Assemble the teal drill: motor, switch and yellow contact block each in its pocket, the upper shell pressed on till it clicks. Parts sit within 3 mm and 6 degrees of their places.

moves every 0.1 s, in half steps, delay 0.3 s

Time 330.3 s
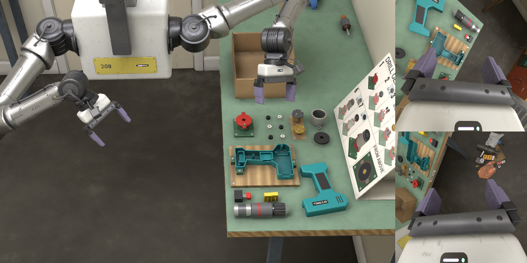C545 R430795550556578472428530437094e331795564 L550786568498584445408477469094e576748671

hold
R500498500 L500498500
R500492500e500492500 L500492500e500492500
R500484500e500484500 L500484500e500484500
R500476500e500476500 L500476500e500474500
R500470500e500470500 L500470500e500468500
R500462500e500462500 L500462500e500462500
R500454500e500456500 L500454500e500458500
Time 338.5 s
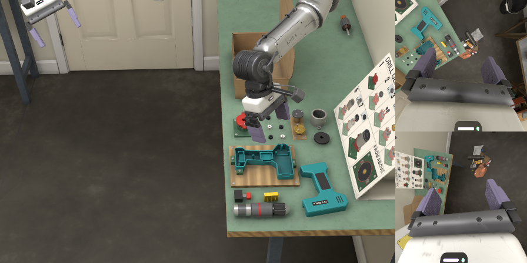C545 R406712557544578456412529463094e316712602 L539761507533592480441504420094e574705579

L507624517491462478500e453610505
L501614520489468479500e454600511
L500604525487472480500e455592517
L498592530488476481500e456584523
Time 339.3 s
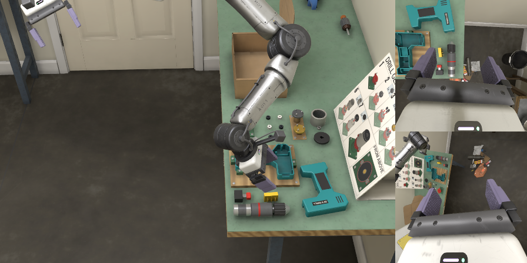C545 R406712557544578456412530463094e316712602 L542809515564577495488503401094e555746581

L497532524498492492500e481526515
L499520514497496495500e488518511
hold
L500502500
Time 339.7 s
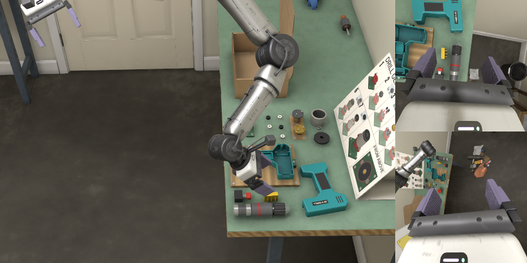C545 R406712557544578456412530463094e316713602 L541819521570572499498501400094e550755585

hold
hold
L499522498502500499472
L500544496
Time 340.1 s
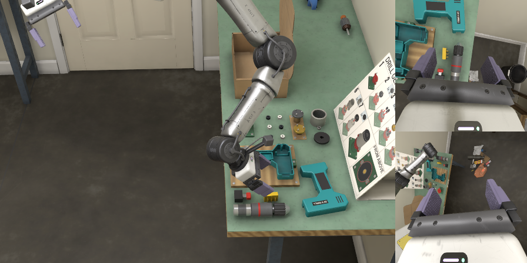C545 R406712557544578456412530463094e316712602 L541820522571571498498499400094e549756586

L496560497
L497564499
L500562500
L499554498
L500544500
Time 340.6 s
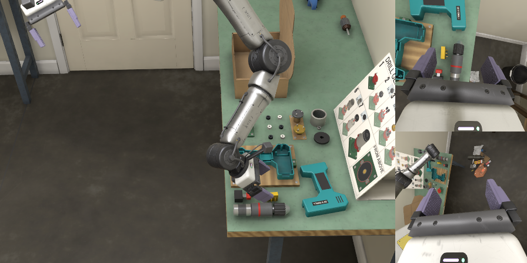C545 R406712557544578456412530464094e316712602 L541829521571570499498500400091e543760585

L500536500
L500520500
hold
L500500500
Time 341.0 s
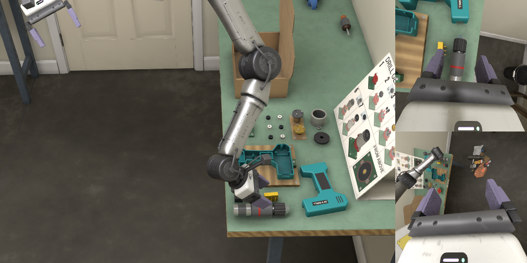C545 R406712557544578456412529463094e316712602 L541840521571570499498500400066e537764584

hold
hold
hold
L499516498499500503500
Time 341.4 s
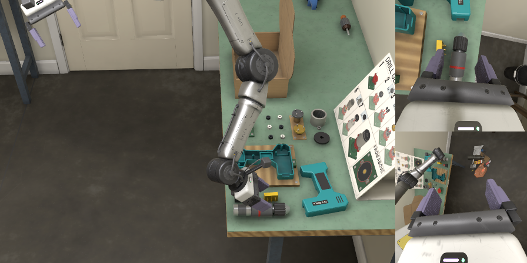C545 R406712557544578456412530463094e316712602 L541842521571570499498500400066e536764584

L499534498
L498542501
L498540501
L500534500
L500526500
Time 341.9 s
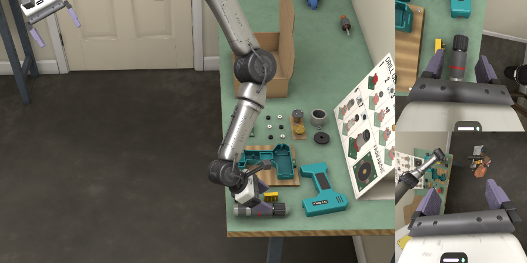C545 R406712557544578456412530463094e316712602 L541845521570571499498500400066e534765583

L498514501
hold
hold
L500500500500500500460
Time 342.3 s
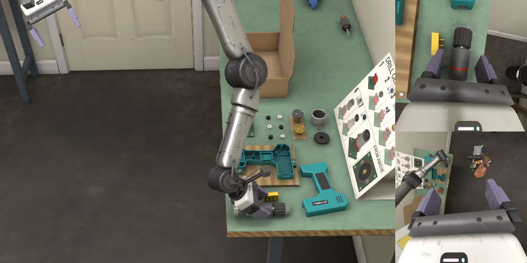C545 R406712557544578456412529464094e316712602 L541853521570571499498500400066e528767582

L500500500500500500460
L500500500500500500460
L500500500500500500460
L500500500500500500460
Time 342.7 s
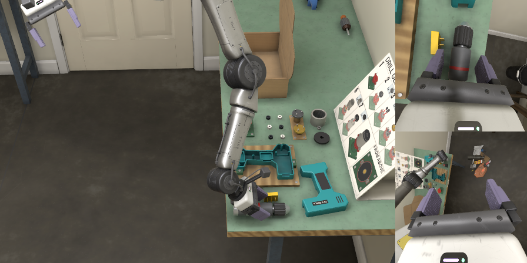C545 R406712557544578456412530463094e316712602 L541853521570571499498500400064e527767581

L500500500500500500460
L500500500500500500490
L500500500500500500490
L500498500500500500490
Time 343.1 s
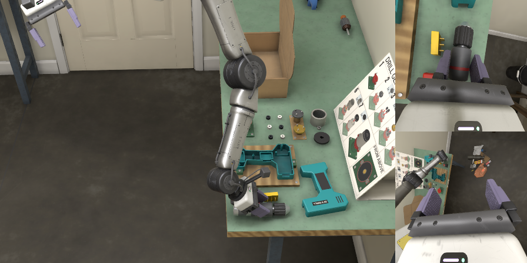C545 R406712557544578456412530463094e316712602 L541853521570571499498500400042e527767581

L502484499
L503466501500502500500
L509450504500510500500
L512446514500518500500
L517454523499528498500
L518464526499532498500
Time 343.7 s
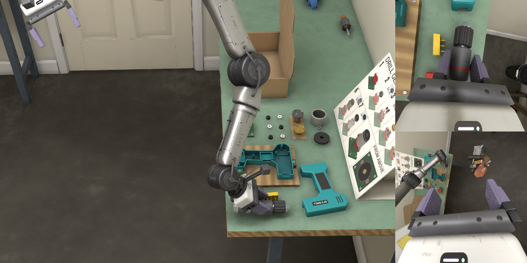C545 R405712557544578456412530463094e316712602 L541847522570571497495500400042e534765584

L521474527500536500500
L521480527500538500500
L518484526500538500500
L517488527500538500500
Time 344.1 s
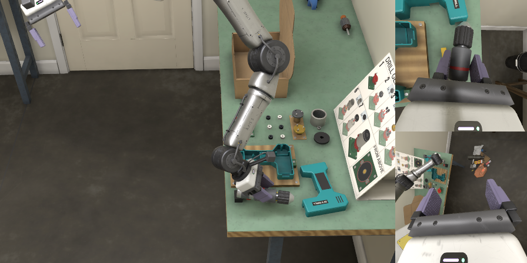C545 R406712557544578456412530463094e316712602 L544840526568571483477499403042e545761590

L516488526499538498500
L518490526499538498500
L516492526500538500500
L516494526500538500500
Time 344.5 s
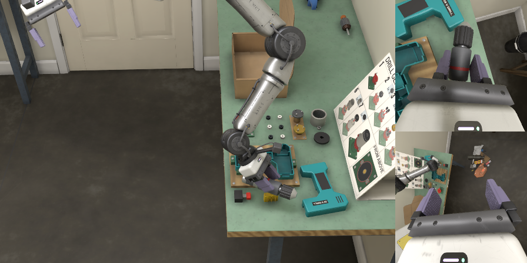C545 R406712557544578456412530463094e316712602 L548837533560571463448499415042e560750597

L516494526500538500500
L515494528500538500500
L517494527499538498500
L515494528499538498500
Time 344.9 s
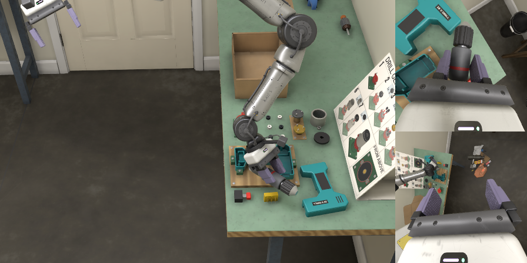C545 R406712557544578456412530463094e316712602 L551836538547571447426499433042e568742600

L515496528500538500500
L516496530500536500500
L517498532500536500500
L516498535500536500500
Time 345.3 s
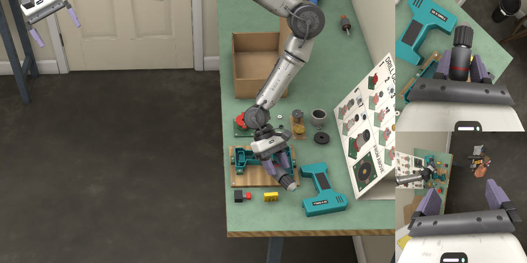C545 R406712557544578456412530463094e316712602 L554836544531571436410499456042e573734602

L517498532500534500500
L516500530500532500500
L516502530499528498500
L516504530499524498500
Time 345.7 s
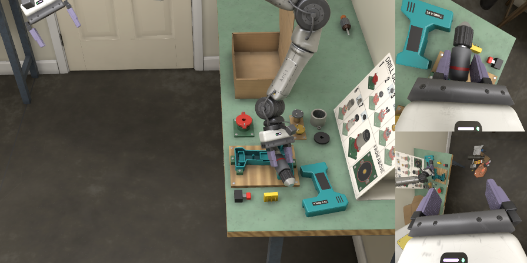C545 R406712557544578456412530463094e316712602 L557836550515571431403499477042e576729603

L514510527500520500500
L511516521500516500500
L507520512
L501520506
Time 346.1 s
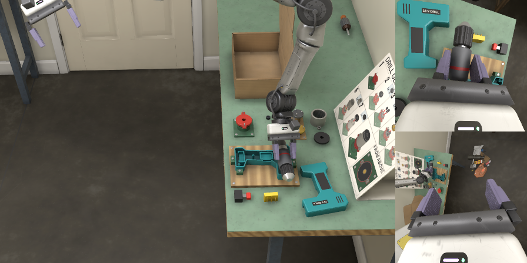C545 R406712557544578456412530463094e316712602 L560837557501571429400499498042e578726605

L500510500500500500500
L500502500
hold
hold
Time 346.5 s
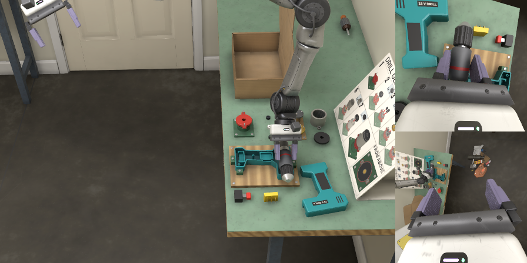C545 R405712557544578456412529464094e316712602 L561841559498571429400499502042e577730607

hold
hold
L502496499
L504496498
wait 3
L502508504502500499500
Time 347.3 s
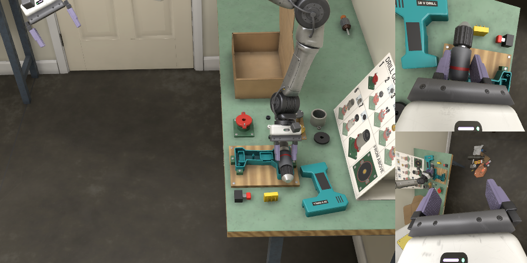C545 R406712557544578456412530463094e316712602 L561841559498571429400499502042e577730607

L501518506
L500524504502500499500
L499522503
L502520499
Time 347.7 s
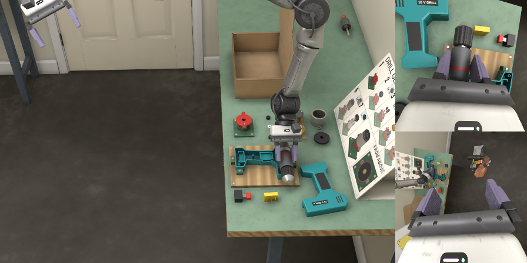C545 R406712557544578456412530463094e316712602 L561843559498571430400500502042e576730607

L503516501
L500508500
hold
L500500500
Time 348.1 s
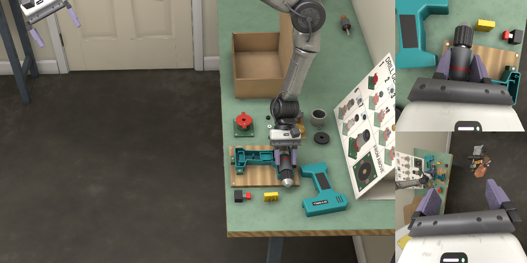C545 R406712557544578456412530463094e316712602 L561848559499572430400500502042e574735609

L500500500
L500502500500500500510
L500502500500500500508
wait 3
L497502499
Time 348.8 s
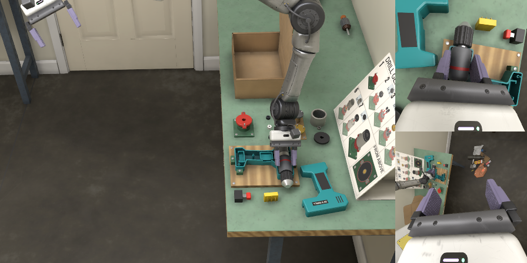C545 R406712557544578456412530463094e316712602 L561848559499572430400500502042e574736610

L497500499
L497484499
L496466497
L494454492500492500503
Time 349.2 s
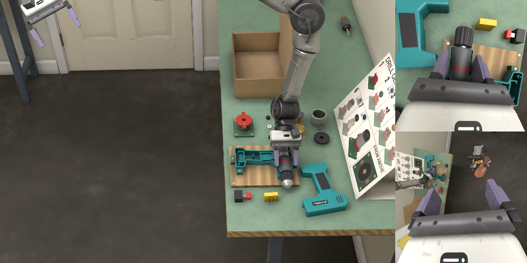C545 R406712557544578456412530463094e316712602 L562848559499572430400500502050e574736610

L484456486497482499500
L470468482496472500500
L466482478496466500500
L466490478496464500500
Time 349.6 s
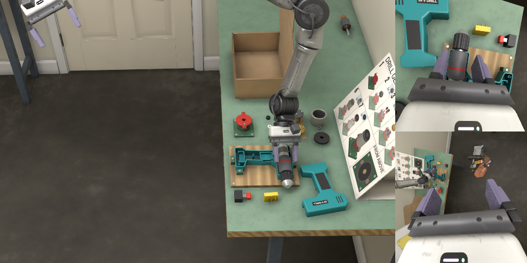C545 R406712557544578456412530463094e316712602 L560840558503571430400500496050e577730607

L468494478495462498500
L472496481496460497500
L472498481497460499500
L472498481495462498500
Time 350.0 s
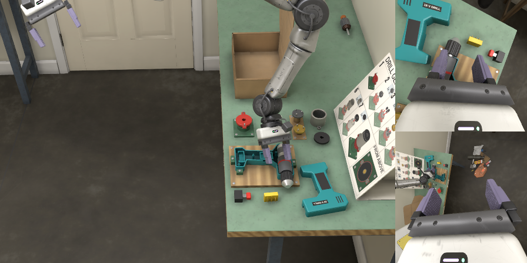C545 R406712557544578456412530463094e316712602 L553837553521569430404500471053e575733607

L473500483495462498500
L474502484496460497500
L475502484496460497500
L474504484495460496500
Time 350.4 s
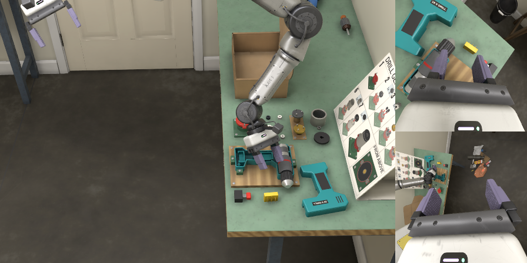C545 R406712557544578456412530463094e316712602 L548837550539567436414500448053e571739607

L475506486495460496500
L474508484498460496500
L474508484498462496500
L472510485498462496500
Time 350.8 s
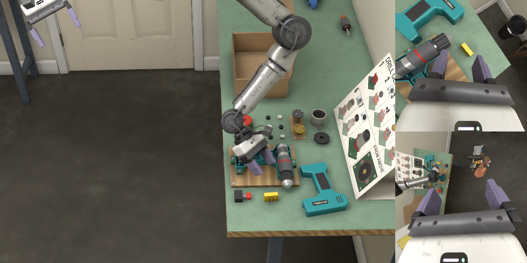C545 R406712557544578456412530464094e316712602 L543838547557564448433500426053e564750607

L471510488497462495500
L470512486497462495500
L469514485498462496500
L469514485498466496500
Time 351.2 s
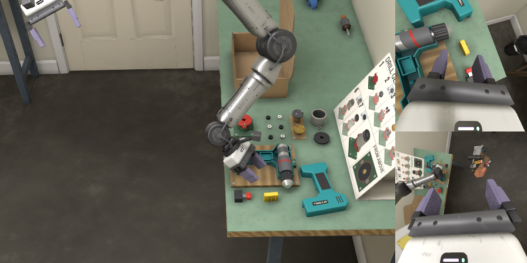C545 R406712557544578456412529464094e316712602 L536840543572561468459500409053e550763605

L472514485498470496500
L473514487500474496500
L474516489501478497500
L476516488499482498500
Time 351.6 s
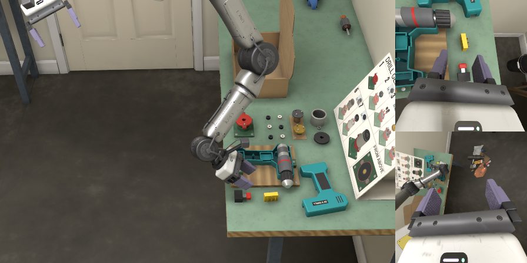C545 R406712557544578456412529464094e316712602 L531842541579559484480500402053e539769601

L481514490499486498500
L487506493500492500500
L495502498
hold
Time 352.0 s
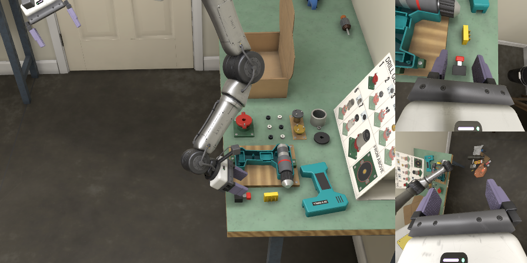C545 R406712557544578456412529464094e316712602 L525846538582557497497500400053e526774595

hold
hold
hold
hold
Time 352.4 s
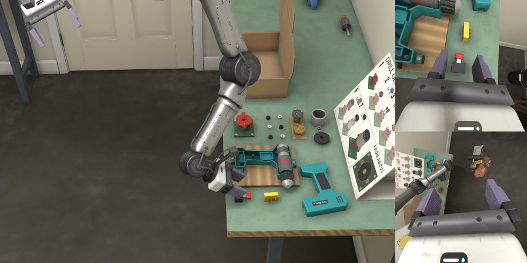C545 R406712557544578456412530463094e316712602 L524846538582558498498500400053e525774595

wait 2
L500514500
L502528499
L500534500
L500532500
L500528500
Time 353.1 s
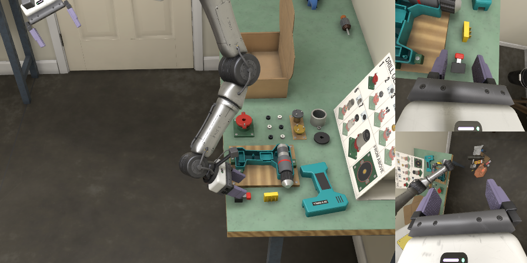C545 R406712557544578456412530463094e316712602 L525848538582557498498500400053e524774595

L500522500500500500500
hold
L500504500
hold
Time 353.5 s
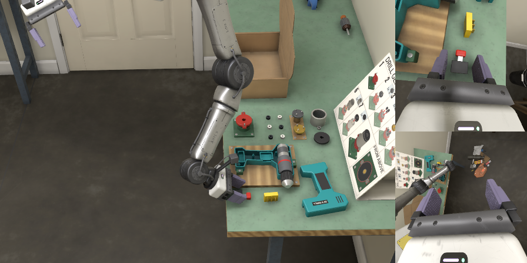C545 R406712557544578456412530464094e316712602 L525854537582557498498500400053e519776593

L500500500500500500460
L500500500500500500460
L501500502500500500460
hold
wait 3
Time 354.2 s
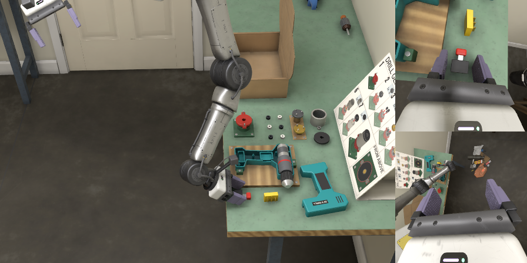C545 R406712557544578456412530463094e316712602 L525855538582557498498500400053e518776592

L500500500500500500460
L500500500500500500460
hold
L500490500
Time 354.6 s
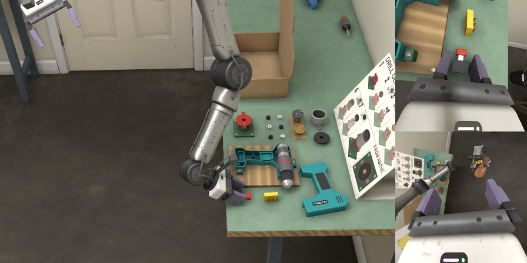C545 R406712557544578456412530463094e316712602 L525855538582557498498500400036e518776593

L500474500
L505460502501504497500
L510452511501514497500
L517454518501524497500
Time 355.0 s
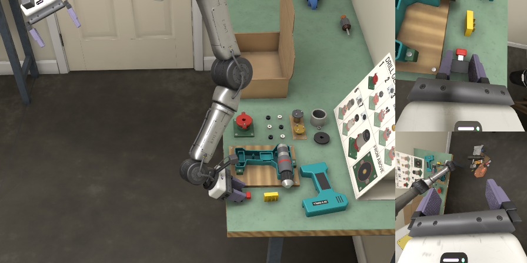C545 R406712557544578456412530463094e316712602 L525853538582558498498500400035e520775593

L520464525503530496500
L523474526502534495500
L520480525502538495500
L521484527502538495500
